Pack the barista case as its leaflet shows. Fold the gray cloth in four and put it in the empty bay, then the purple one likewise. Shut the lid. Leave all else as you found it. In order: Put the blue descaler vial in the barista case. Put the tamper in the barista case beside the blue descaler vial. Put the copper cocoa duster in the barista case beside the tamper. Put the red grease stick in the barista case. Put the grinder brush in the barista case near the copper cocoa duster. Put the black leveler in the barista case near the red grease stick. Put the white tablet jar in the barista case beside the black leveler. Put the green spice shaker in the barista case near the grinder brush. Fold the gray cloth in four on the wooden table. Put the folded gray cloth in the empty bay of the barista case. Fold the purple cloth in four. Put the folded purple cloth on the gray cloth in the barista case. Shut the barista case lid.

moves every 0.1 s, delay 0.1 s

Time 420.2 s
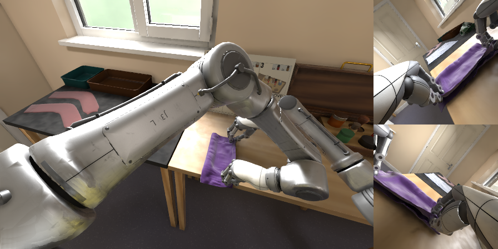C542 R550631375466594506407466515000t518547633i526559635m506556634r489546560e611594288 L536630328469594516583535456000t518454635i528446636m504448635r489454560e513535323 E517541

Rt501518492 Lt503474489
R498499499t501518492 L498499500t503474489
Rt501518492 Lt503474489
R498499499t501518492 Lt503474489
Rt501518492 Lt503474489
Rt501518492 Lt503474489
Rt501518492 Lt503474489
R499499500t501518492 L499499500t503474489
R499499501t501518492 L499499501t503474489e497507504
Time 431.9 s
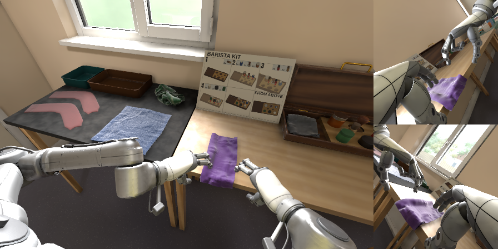C542 R545623320485584552476446581070t512508634i526594635m507594635r489544571e632614229 L510625330544585528428553454071t512492634i526405636m507405636r489456571e382597311 E517541

R491517498e486517492 L508516494501500498500e508538470
R492516498502502501500e486515491 L508515494501500498500e508533472
R493512499e489512493 L506511495501500498500e507524478
R495508499 L504507497e505515486
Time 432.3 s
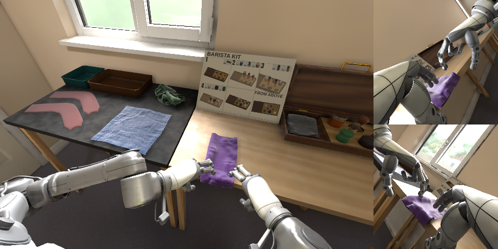C542 R541630320486583554479444580071t512508634i526595635m507595635r489544571e626622225 L513632328546583530430555455071t512492634i526405636m507405636r489456571e385613299 E517541

R498504499 L502503498
hold
hold
hold
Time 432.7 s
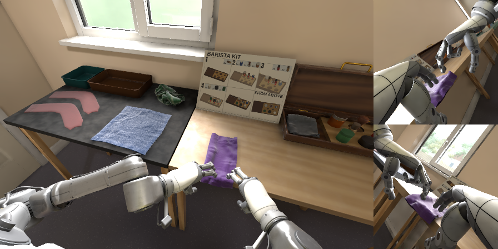C542 R540632320486583555479444580071t512508634i526595635m507595635r489544571e624623224 L515634327547583530430556455071t512492634i526405636m507405636r489456571e386617295 E517541

L500500499501500499500m500501500
L500500499502499498500t500499500i500501500m500502500e501508489
L500500499502499497500t500496500e502514479
L499501499503499496500t501490500i499504500m500504499r500500498e503518471
L499502500504498494500t500498500i500502500m500502500r500500501e504520464
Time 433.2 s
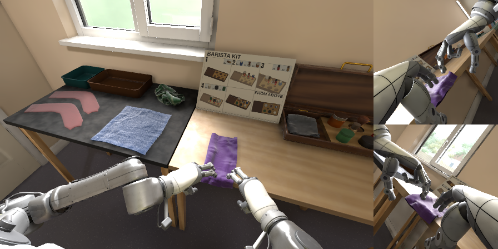C542 R540632320486583555479444580071t512508634i526595635m507595635r489544571e624623224 L515634327549581532432559456069t512491634i526406636m507407636r489456571e386620290 E517541

L498503500505497493500t500496500i500502500m500503500r500500501e505521460
L498503500505497493500t500502500i500502500m500501500e506519461
L498503500505497493500t500499500i500501500m500501500e507516464
L499502500505497493500m500501500
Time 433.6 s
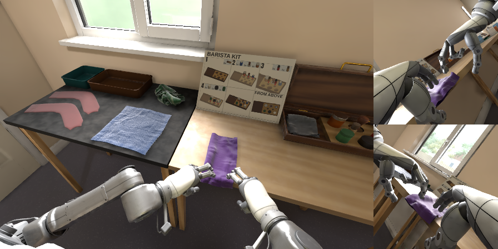C542 R540632320486583555479444580071t512508634i526595635m507595635r489544571e624623224 L514635328555574539439567458061t513486634i525409636m507410635r489456571e388628275 E517541

L499502500505497493500t500494500i500502500m500503500r500500499
L500502501504498495500t500499500i500501500m500501500r501500500
L502501502503499497500t500499500m500501500r501500500
L505501504t500503500i500502500r500500501
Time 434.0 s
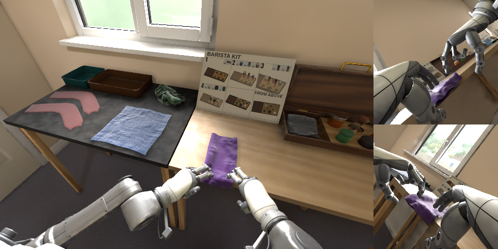C542 R540633320486583555479444580071t512508634i526595635m507595635r489544571e624623224 L514635329560566545447575460056t513483634i525411636m507412635r489456571e390632264 E517541

L507500505r499500500
L509499505
L509499506
L509500506
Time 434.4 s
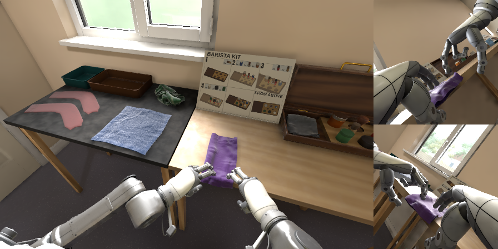C542 R540633320486583555479444580071t512508634i526595635m507595635r489544571e624623224 L517636331560565546448576461058t513486634i525412636m507412635r489456571e394634265 E517541

L508499506
L507498505
L505497504
L503494502
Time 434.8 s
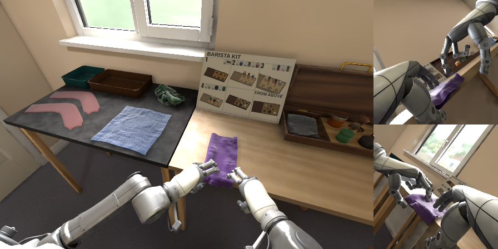C542 R540633320486583555479444580071t512508634i526595635m507595635r489544571e624623224 L521636334560565546448576461058t513486634i525412636m507412635r489456571e397635269 E517541

L502492500
L501492499
L500492499499500500500
L500491500499500501500
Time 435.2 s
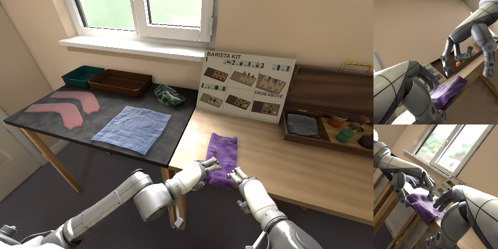C542 R540633320486583555479444580071t512508634i526595635m507595635r489544571e624623224 L522633335560565546448576461058t513486634i525412636m507412635r489456571e398636270 E517541

L500491500
L500492499e503502500
L500493499
L500495499
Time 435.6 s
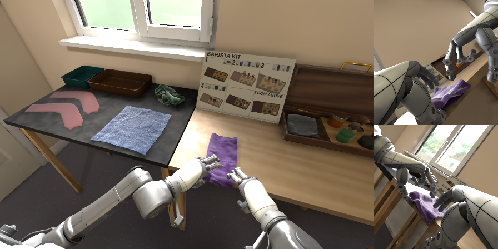C542 R540633320486583555479444580071t512508634i526595635m507595635r489544571e624623224 L522630335560566545447575460058t513486634i525412636m507412635r489456571e399636272 E517541

hold
hold
hold
L499499499499500501500t500499500
L499499499498500502500t500494500i500503500m500503500r500500499
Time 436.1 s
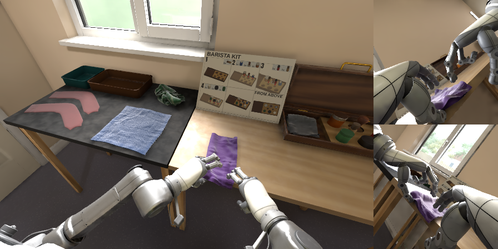C542 R540632320486583555479444580071t512508634i526595635m507595635r489544571e624623224 L522629335560566545447575460058t513486634i525412636m507412635r489456571e399636272 E517541

L499498500498500503500t500499500i500501500m500501500r501500500
L499498500t501497500i500504500m500504500
L499498499499500502500t501496500i500505500m500505500r500500501
L498498499498500503500i500505500m500505500
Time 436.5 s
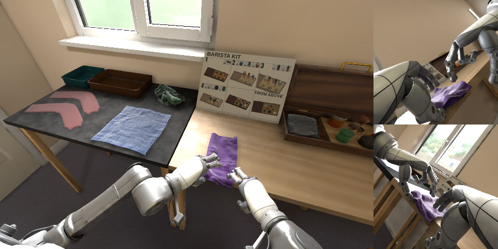C542 R540633320486583555479444580071t512508634i526595635m507595635r489544571e624623224 L521629335558569544445572458051t513483634i525416636m507415635r490457571e400635273 E517541

L498498499498500503500t501496500i500505500m500505500
L499498499498500502500t501496500i500505500m500505500
L499498499498500502500t501496500i500505500m500505500
L499498500498500503500t501496500i500505500m500505500
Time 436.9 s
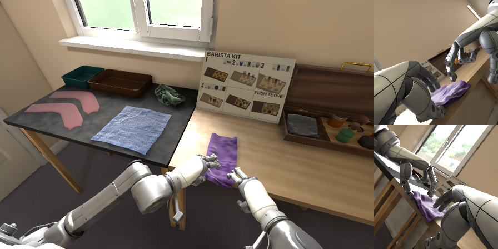C542 R540633320486583555479444580071t512508634i526595635m507595635r489544571e624623224 L521628334555573541442569456039t514477634i525423636m507422635r489456572e400635275 E517541

L499498500498500503500t501496500
L499498500498500502500t501496500i500504500m500504500
L498499500499500502500t501496500m500503500
L498500499499500503500t501496500i500504500m500504500
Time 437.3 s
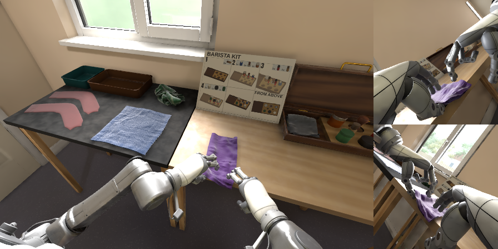C542 R540633320486583555479444580071t512508634i526595635m507595635r489544571e624623224 L520628335552576539440565454029t515472634i525428636m507428635r489456572e400635278 E517541

L499501499498500503500t501496500i500503500m500503500
L499501499498500502500t500498499i500502499
L499501500498500502500t501491497i500506498m500505498r500500498
L498501500498500502500t500499500i500504500m500503500r500500499
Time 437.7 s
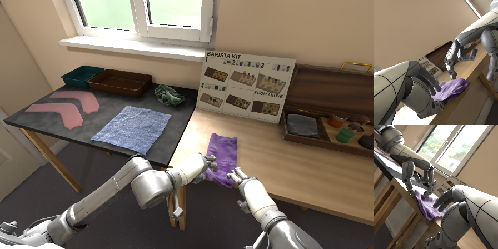C542 R540633320486583555479444580071t512508634i526595635m507595635r489544571e624623224 L520629335549579537437562453020t516468634i525432635m507431635r489456572e400634280 E517541

L498501500498500503500t500500502m500504501
Lt500500502i500502501m500503501r500500501
L499500499499500502500t500497500i500504500m500505500
L498501499498500503500t501494500i500505500m500505500
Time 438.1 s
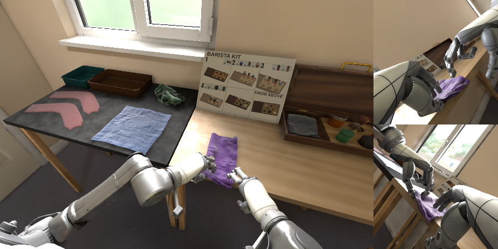C542 R540633320486583555479444580071t512508634i526595635m507595635r489544571e624623224 L519630335547581535435559451013t516465635i525436636m507436636r489456571e401633281 E517541

L498501499498500503500t501495500i500505500m500505500
L499501498498500502500t501496500i500505500m500506500
L499500498t501495500i500506500m500506500
Lt501495500i500506500m500506500
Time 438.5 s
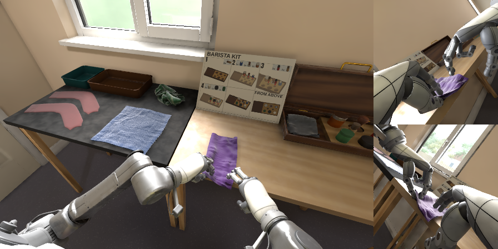C542 R540633320486583555479444580071t512508634i526595635m507595635r489544571e624623224 L518630334544584533433555449002t517460635i526442636m507443636r489456571e401633283 E517541

Lt501494500i500506499m500506499
Lm499504498
Lt502486496i498507498m499509496r500500499
Lt503476491i496511496m498513493r500500497
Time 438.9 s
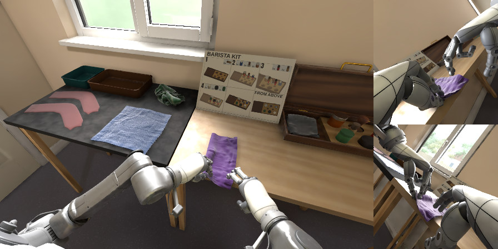C542 R540632320486583555479444580071t512508634i526595635m507595635r489544571e624623224 L518630334544584533433555449000t517460636i527446636m507444637r489456571e401633283 E517541

Lt504471488i495513494m498516491
Lt504471488r500500497
Lt503472488m499514492r500500497
Lt503472488i497514494r500500497
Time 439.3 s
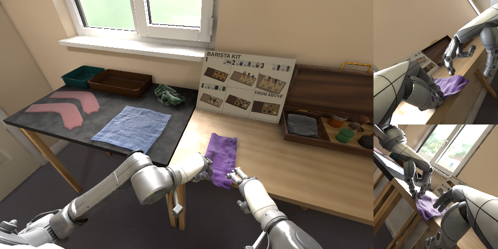C542 R540632320486583555479444580071t512508634i526595635m507595635r489544571e624623224 L518630334544584533433555449000t517459636i524446636m507446636r489456568e401633283 E517541

Ri500499500m500499500 Lt503472488r500500497
R499500499501501500500 Lt503472488r500499497
R498500500502501500500t500501500 Lt503472489r500499497
R497500500503501501500t500503500i500498500m500499500 Lt503472489r500499497
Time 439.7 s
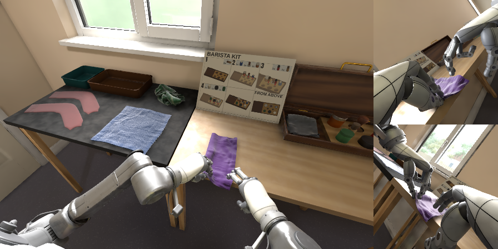C542 R540633320486582555480443580070t512508634i526594635m507594635r489544571e623624224 L518630334544584533433555449000t517460635i525446635m508446636r489456563e401633283 E517541

R495501501504502501500t500509500i500495500m500496500r500500498 Lt503471489r500499498
R493502501505503501500t500501500i500498500m500498500r500499500 Lt503471489
R492502502507504501500t500502500i500497500m500496500r500500501 Lt503472489r500498499
R492502503508504502500t500501500m500499500r500500501 Lt503472488
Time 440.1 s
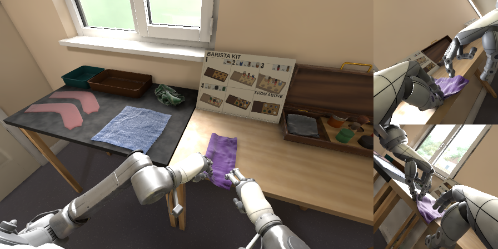C542 R538633321487578561483438577062t512512634i526590635m507591635r489543571e619628221 L518630334544584533433555449000t517459636i525446636m508446636r489454561e401633283 E517541

R492503502508504502500t500509499i500496500m500496499r500501498 Lt503472488
R492503502506503501500t500501500i500498500m500498500r500501500 Lt503472488
R493502502505502501500t500502500i500496500m500496500r500500501 Lt503472489
R495501504504501501500t500504500m500498500r500500501 Lt503472489
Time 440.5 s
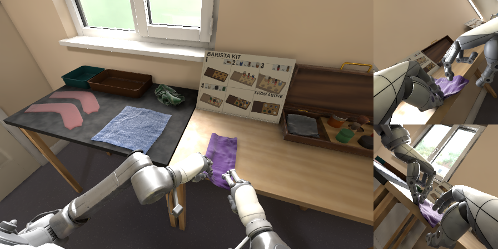C542 R535634323489572569489430571055t513516634i526587635m507588635r489544571e610634216 L518630335544584533433555449000t517460635i525446635m508446636r489453560e401633283 E517541

R498501506502501500500t500499500i500499500m500499500 Lt503472489
R498500508t500501500i500499500m500499500 Lt503472489
R498499509t500499500e500500512 Lt503472489
R498499510e500500513 Lt503472489
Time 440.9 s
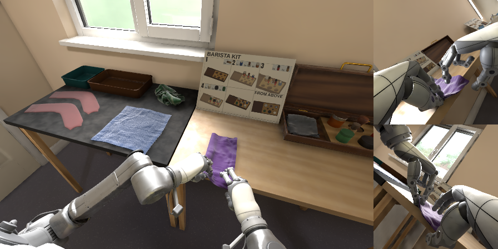C542 R534635326489570571490428569052t513517634i526585635m507586635r489544571e607636217 L518630335544584533433555449000t517460635i525446635m508446636r489453560e401633283 E517541

R498499510e499500511 Lt503472489
R498498508e499500510 Lt503472489
R499497507 Lt503472489
R499496505 Lt503472489
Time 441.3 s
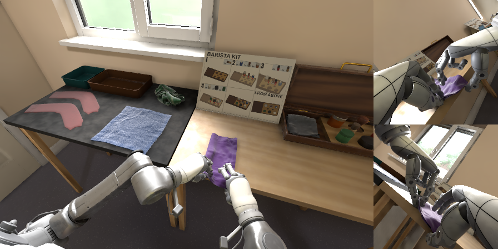C542 R533634330489570571489428569051t513517634i526584635m507585635r489544571e607636222 L518630334544584533433555449000t517460635i525446635m508446636r489453560e401633283 E517541

R500494502 Lt503472489
R500492500499500500500 Lt503472489
R500492500 Lt503472489
R500492500 Lt503472489
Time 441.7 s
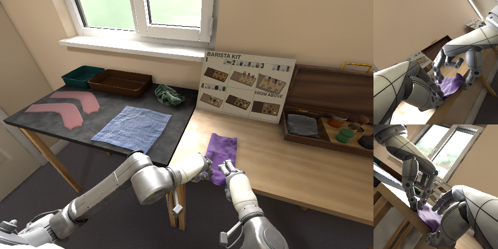C542 R533632331489570570489429570051t513517634i526584635m507585635r489544571e607636224 L518630334544584533433555449000t517460635i525446635m508446636r489453560e401633283 E517541

R500493499499500500500t500501500i500499500m500499500 Lt503472489
R500495499 Lt503472489
R500498499498500500500t500507500i500497500m500497500r500500499 Lt503472489
R501498498498500499500t500502500i500498500m500498500r500499500 Lt503472489
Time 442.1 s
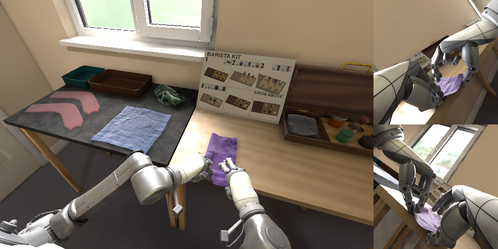C542 R533630331489571569489430571049t513518634i526583635m507584635r489544571e607635226 L518630334544584533433555449000t517460635i525446635m508446636r489453560e401633283 E517541

R501498498498500499500t500503500i500496500m500495500 Lt503472489
R500499498498500500500t500502500i500496500m500495500r500500501 Lt503472489
R500499498497500500500i500499500m500499500 Lt503472489
R500498498497500500500t501510498i500496499m500497499r500501498 Lt503472489
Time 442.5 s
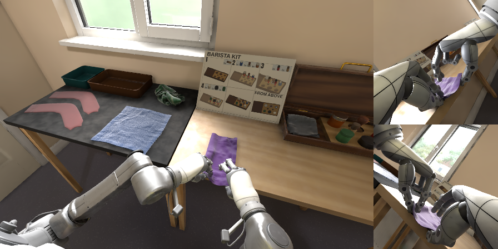C542 R533630331490574567489433573040t514522634i525579635m507579635r489543572e608635228 L518630334544584533433555449000t517460635i525446635m508446636r489453560e401633283 E517541

R501498498498500499500t500501500i500498500m500498500r500500499 Lt503472489
R501499498498500499500t500502500i500496500m500496500 Lt503472489
R501499498498500500500t500501501i500497501m500496501r500500501 Lt503472489
R500498498497500500500i500496500m500496500r500500501 Lt503472489
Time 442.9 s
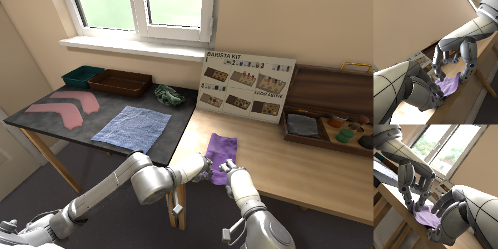C542 R533630330490576564488435575033t515526634i525575635m507576635r489544571e609634229 L518630334544584533433555449000t517460635i525446635m508446636r489453560e401633283 E517541

R500498498t500503500i500495500m500495500 Lt503472489
R500499498498500499500t501504500i500495500m500495500 Lt503472489
R501500497497500499500i500495500m500495500 Lt503472489
R501500497497500500500t501504500i500496500m500496500 Lt503472489
